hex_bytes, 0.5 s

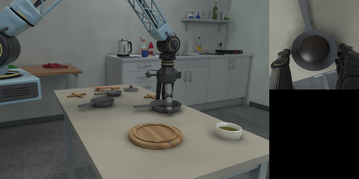R 154 302 1043, 0 100 0, 0 0 100, 152, tips 0 -92 176, 30 91 178, 0 91 178, -30 90 178. Camera 336, 0 22 98, 100 -1 0

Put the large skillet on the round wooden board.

8007FF80080080080006580085980780078E8068007CA8008007B47FC
